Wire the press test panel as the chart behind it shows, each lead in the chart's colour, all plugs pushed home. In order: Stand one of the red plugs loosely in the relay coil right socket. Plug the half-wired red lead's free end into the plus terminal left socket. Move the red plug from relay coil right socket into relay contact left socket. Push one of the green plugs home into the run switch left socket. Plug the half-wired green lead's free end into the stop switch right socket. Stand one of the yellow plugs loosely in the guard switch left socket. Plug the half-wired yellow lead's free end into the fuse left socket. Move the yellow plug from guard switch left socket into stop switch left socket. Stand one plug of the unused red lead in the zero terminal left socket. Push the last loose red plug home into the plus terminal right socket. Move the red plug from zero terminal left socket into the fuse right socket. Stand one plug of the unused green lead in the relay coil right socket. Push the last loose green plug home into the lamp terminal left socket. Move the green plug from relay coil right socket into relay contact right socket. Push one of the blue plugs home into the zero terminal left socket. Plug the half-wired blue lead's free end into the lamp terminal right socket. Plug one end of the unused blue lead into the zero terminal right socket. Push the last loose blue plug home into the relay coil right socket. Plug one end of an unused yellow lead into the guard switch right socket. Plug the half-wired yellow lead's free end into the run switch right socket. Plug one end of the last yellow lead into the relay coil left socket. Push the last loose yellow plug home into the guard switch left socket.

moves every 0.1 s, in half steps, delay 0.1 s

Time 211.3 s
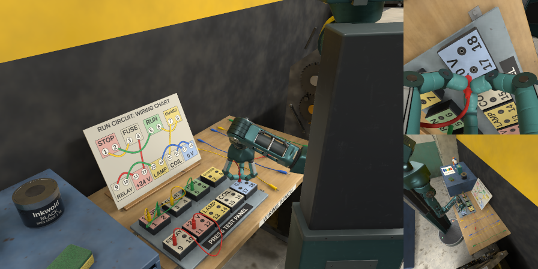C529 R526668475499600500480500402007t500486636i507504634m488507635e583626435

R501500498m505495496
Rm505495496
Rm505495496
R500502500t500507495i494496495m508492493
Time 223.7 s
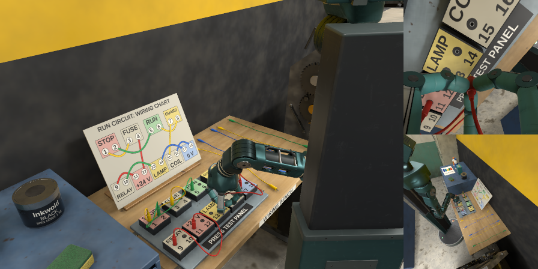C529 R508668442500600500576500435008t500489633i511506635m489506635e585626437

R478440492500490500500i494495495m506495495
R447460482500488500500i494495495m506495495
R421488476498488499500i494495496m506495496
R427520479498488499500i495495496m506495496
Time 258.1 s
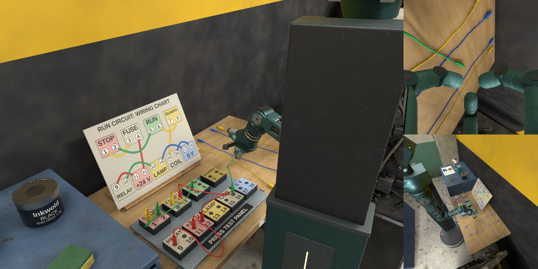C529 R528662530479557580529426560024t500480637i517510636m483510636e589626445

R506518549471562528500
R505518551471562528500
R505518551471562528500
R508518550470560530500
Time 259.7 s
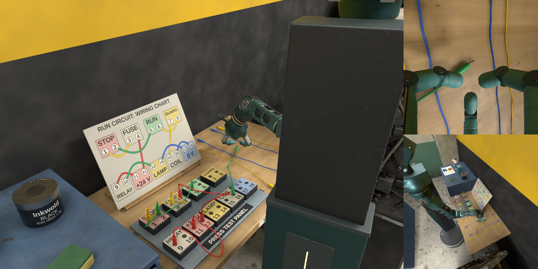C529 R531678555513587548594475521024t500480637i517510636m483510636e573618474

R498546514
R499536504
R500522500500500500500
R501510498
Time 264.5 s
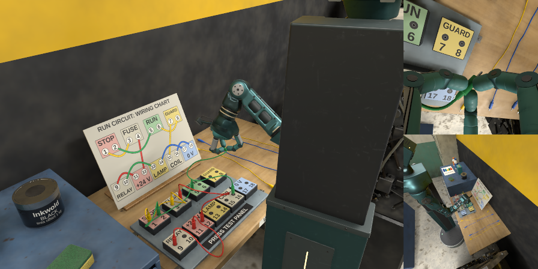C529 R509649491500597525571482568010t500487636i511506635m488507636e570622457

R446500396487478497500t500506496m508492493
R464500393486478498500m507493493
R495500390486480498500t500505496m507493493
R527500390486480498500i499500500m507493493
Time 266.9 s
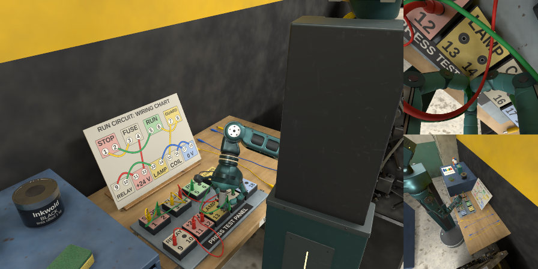C529 R512672448500600500537500593007t500487637i507504634m487507638e581625446

R504468495500498500500t500507496i497498498m510494494
R498458499500496500500i497498498
R491446498500492500500m510494493
R475448495500488500500
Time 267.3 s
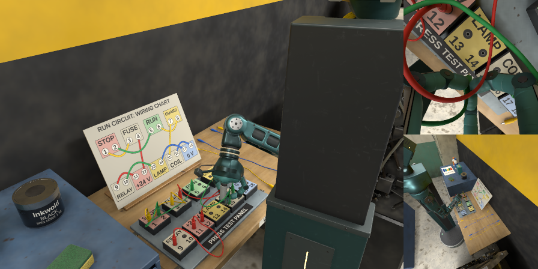C529 R512663448500600500534500594007t500487637i507504634m488507638e578625447

R445466491498486499500t500507495i496498497
R429496488498486499500t500508495i495497497m511493492
R442528491500488500500t500507496i496498498m510494493
R467546496500490500500t500507495
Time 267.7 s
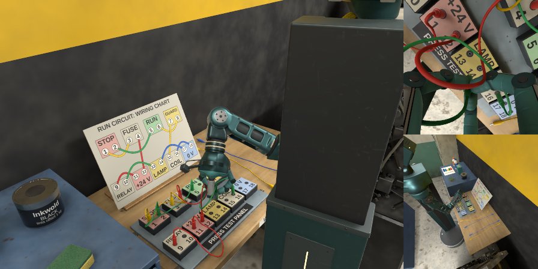C529 R499662446500600500524500597007t500487637i507504634m488507638e566622449

R488546498500492500500t500508494i495497496m511493491
R498534499t500509494i494496496m512493491
R501518498500498503500t500507496i496498498m510494493
hold
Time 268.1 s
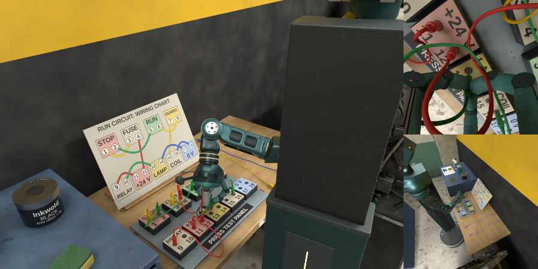C529 R498669445500600500520500598007t500487637i507504634m488507638e565622449

R500500500500500500500t500507495
hold
hold
hold
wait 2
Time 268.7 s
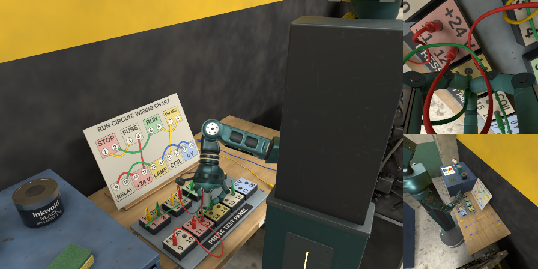C529 R498669445500600500520500598007t500487637i507504634m488507638e565622449

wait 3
R497502500
R494504501t500510493i493496495m513492490
R496506502t500511492i491495493m515491488
R502508501
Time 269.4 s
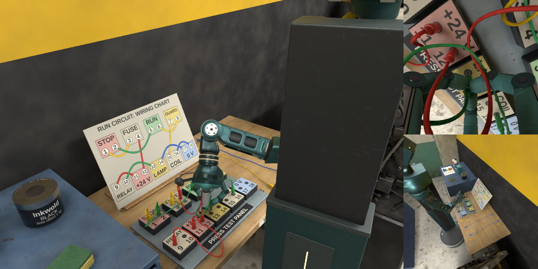C529 R497670445500600500520500598006t500488637i507504634m488507638e564622449

R504508501
R504508501
R502512501t500513491i490494492m517490486
R502514501t500514490i488493490m519489485
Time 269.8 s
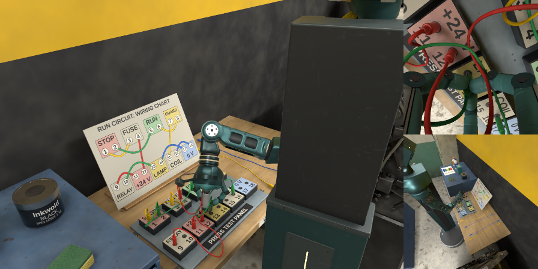C529 R498671445500600500520500598006t500488637i507504634m488507638e565622449

R500516500t500515489i487492488m520489483
R502516501
hold
Rt500513490i492495495m518490485
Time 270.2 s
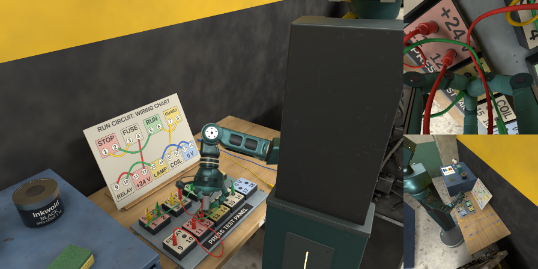C529 R498673446500600500520500598002t500488637i501501628m488507637e565622449

R500500500t500511492i500500504m515491489
hold
Ri503502506
R500494500t500511493i504502506m514492490
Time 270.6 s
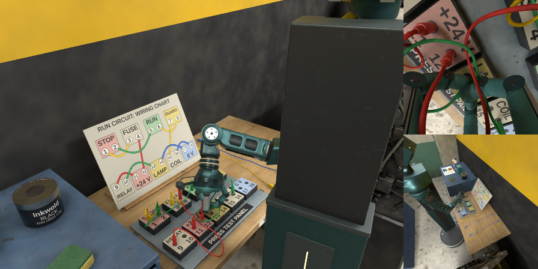C529 R498673446500600500520500598003t500488638i496498625m488507638e565622449

R499490502t500510493m513492490
R499488502t500510494m513493491
R500488500i504502506
Rm512493491
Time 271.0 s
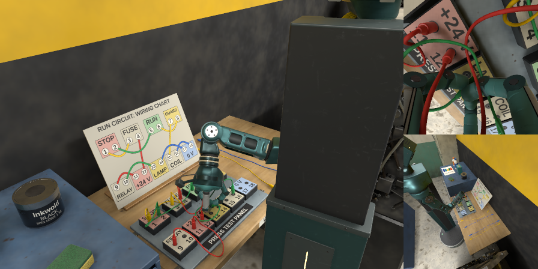C529 R498671446500600500520500598003t500488639i497498627m488507639e565622449

hold
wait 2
Rm512493491
hold
Ri502501503m514492490
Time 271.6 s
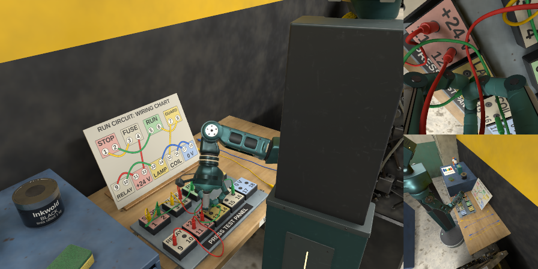C529 R498671446500600500520500598002t500488639i498499628m488507639e565622449

R504502493499500504500t500515489i498499499m519489485
R506504484497500510500t500517487i495497497m522488481
R507504485i495497497
R505506494i497498499m520488482
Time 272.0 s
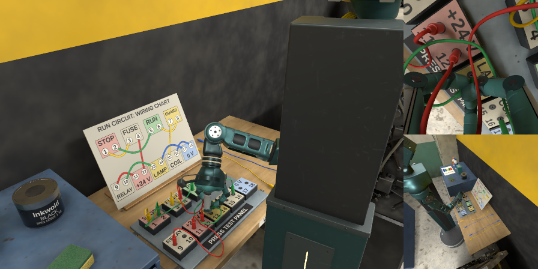C529 R498671443495600499520502598003t500489639i495497626m489507639e569623448

R503506500t500513491i502501503m516491487
R503508503i503502504
R503508503t500514490i502501503m518490486
R502508501t500516488i499500501m520488483
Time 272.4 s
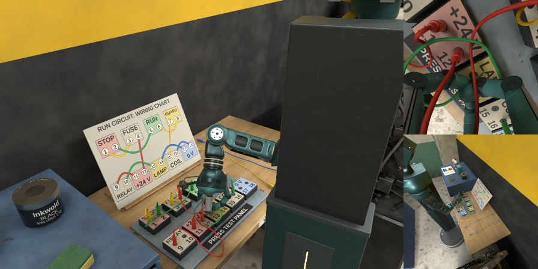C529 R499673443496600499520502598004t500489639i495497626m489507639e569623448

R500508500t500513491i502501503m517490487
R500508500t500514490i501501503m518490486
Rt500516488i499500501m520488483
R500502500t500515489i501501502m518489485
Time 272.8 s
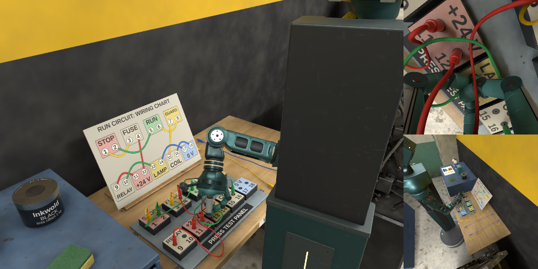C529 R499674444495600499520502598004t500489639i494497626m489507639e569623448

Rt500516487i499500500m521488482
Rt500518486i498499499m523487480
R500500500502500501500t500517487m522488482
R502498501506498508500t500515489i501501502m519489484
R505498504514496514500t500514491i504502505m517490487
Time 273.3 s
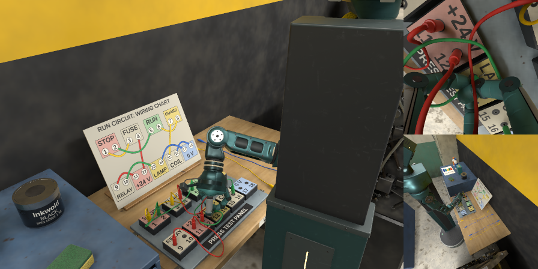C529 R499674444493600501519501598005t500489639i493496625m488507639e571624447

R506500505520496519500t500510493i508504507m513493491
R506500505519496521500t500511493i506504506m514492490
R503500505519496521500t500512492i504502504m515491489
R503504505520498519500t500511492i504502504m514492490
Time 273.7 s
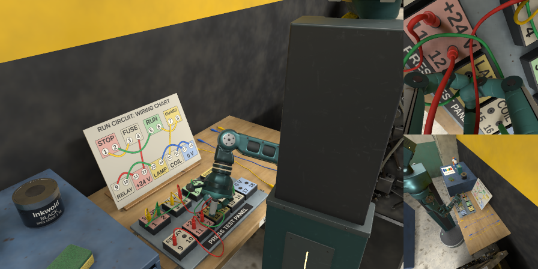C529 R500674445478596514517489598004t500489640i495497628m488507640e580625445

R505506504520498519500t500510494i506503506m512493492
R505506504519496521500
R503506505516496518500
R505506507514498514500t500509493m512493492
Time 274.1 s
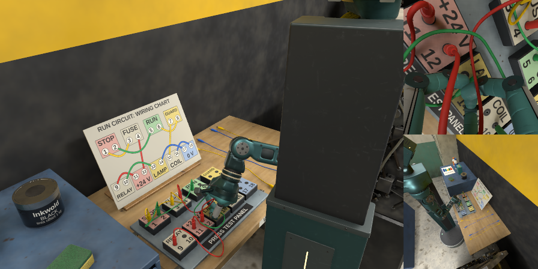C529 R500675447465590526517479596003t500489640i496498629m488507640e588626444

R503504503509498508500t500506494i508505506m508495493
R502502501503498503500t500498495i515509507m501500495
Rt500492496i519511507m495503496
Rt500492497i516510506m494503497
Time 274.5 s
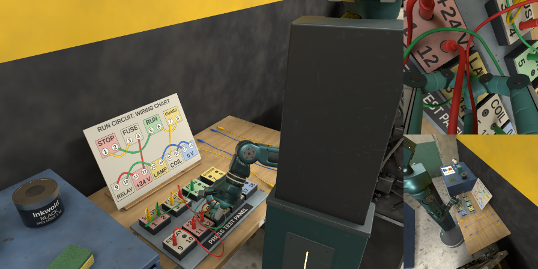C529 R500676448460587530517475595010t500485637i508505634m487507637e592626443

Rt500493499m494503499
Rt500497500m497502500
Rm499500500
Rt500501500
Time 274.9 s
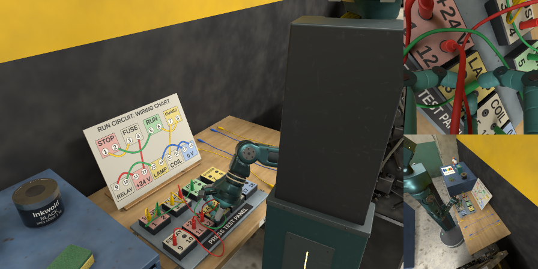C529 R500676448460587530517475595025t500479636i517510637m482510636e592626443

hold
hold
R504500501502512501500
R510500503502524501500
R509502502500518500500
